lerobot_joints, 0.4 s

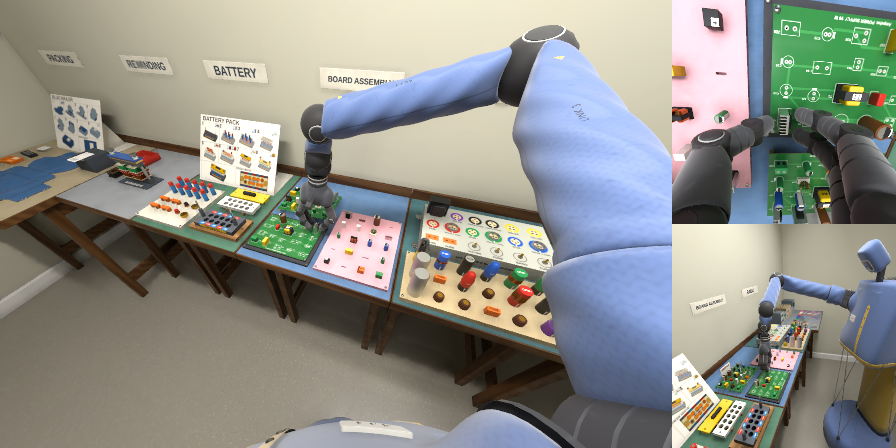R joints 107 24 -112 106 -67 10 109, 732 -16 872, 3 8 -100, 44 89 8, 25, tips 0 -25 177, 15 23 178, -15 23 178. Torso joints 604. Base. Head -7 43. Camera 139 -14 1424, 72 -9 -69, -12 -99 0
{"j1.pos": 107.4, "j2.pos": 23.8, "j3.pos": -111.6, "j4.pos": 106.4, "j5.pos": -66.9, "j6.pos": 10.1, "j7.pos": 108.7, "grip.pos": 17, "thumb_x.pos": 0.0, "thumb_y.pos": -24.6, "thumb_z.pos": 176.5, "index_x.pos": 15.2, "index_y.pos": 23.2, "index_z.pos": 178.2, "middle_x.pos": -15.2, "middle_y.pos": 22.9, "middle_z.pos": 178.1, "t1.pos": 603.7, "forward.pos": 0.0, "left.pos": 0.0, "turn_left.pos": 0.0, "pan.pos": -7.1, "tilt.pos": 42.9}

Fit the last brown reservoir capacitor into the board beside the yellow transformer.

{"j1.pos": 110.9, "j2.pos": 26.9, "j3.pos": -112.9, "j4.pos": 107.5, "j5.pos": -67.8, "j6.pos": 13.6, "j7.pos": 98.7, "grip.pos": 16, "thumb_x.pos": 0.0, "thumb_y.pos": -24.0, "thumb_z.pos": 176.4, "index_x.pos": 15.2, "index_y.pos": 23.5, "index_z.pos": 178.1, "middle_x.pos": -15.2, "middle_y.pos": 23.1, "middle_z.pos": 178.1, "t1.pos": 603.5, "forward.pos": 0.0, "left.pos": 0.0, "turn_left.pos": 0.0, "pan.pos": -7.0, "tilt.pos": 43.0}
